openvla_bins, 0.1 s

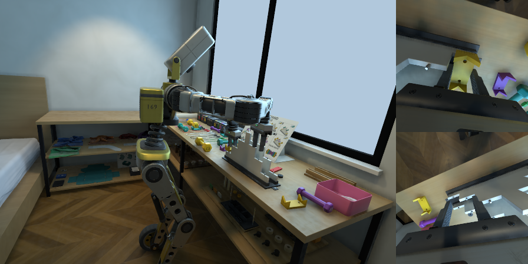R 290 71 951, -7 96 25, -28 -27 92, 48. L 216 99 1229, 5 95 31, -42 -26 87, 41. Base. Camera 471, 8 -96 -25

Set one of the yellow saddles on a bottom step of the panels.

128 128 128 128 128 128 111 128 130 129 128 128 128 72 128 128 128
